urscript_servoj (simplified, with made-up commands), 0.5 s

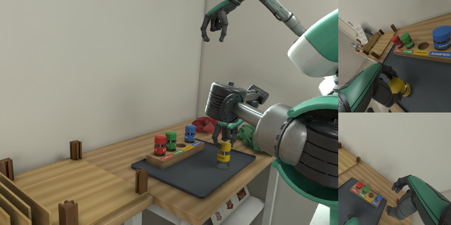R joints 149 34 -94 71 -80 97 -143, 514 -170 488, -1 -1 -100, 100 1 -1, 45, tips 16 17 124, 24 77 125, 7 77 125, -10 40 66, -21 39 60. L joints 105 -20 -94 70 76 -115 140, 420 -157 99, 0 0 -100, -58 -81 0, 37, tips 15 -20 124, 24 -71 125, 6 -72 125, -10 -40 61, -21 -39 55. Torso joints 227. Base. Camera 6 745 449, 59 -77 -24, -79 -62 5
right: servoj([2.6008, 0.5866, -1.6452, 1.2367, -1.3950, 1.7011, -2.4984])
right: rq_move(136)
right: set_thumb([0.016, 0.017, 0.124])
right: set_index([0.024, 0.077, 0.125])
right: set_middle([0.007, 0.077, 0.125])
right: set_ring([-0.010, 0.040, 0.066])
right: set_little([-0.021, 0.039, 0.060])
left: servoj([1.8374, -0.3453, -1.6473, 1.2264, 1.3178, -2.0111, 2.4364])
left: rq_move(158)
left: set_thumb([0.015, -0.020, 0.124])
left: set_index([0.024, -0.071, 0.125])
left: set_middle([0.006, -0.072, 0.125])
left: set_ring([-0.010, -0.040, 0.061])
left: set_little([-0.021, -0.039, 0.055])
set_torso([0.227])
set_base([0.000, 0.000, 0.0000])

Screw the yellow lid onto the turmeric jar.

right: servoj([2.5958, 0.5832, -1.6471, 1.2266, -1.3962, 1.6980, -2.5051])
right: set_thumb([0.016, 0.017, 0.125])
right: set_index([0.024, 0.076, 0.125])
right: set_middle([0.007, 0.076, 0.125])
right: set_little([-0.022, 0.039, 0.059])
left: servoj([1.8450, -0.2307, -1.6796, 1.4458, 1.2078, -1.8366, 2.1905])
left: rq_move(197)
left: set_thumb([0.018, -0.058, 0.110])
left: set_index([0.021, -0.051, 0.119])
left: set_middle([0.005, -0.052, 0.118])
left: set_ring([-0.010, -0.041, 0.057])
left: set_little([-0.021, -0.040, 0.052])
set_base([0.000, 0.000, 0.0001])
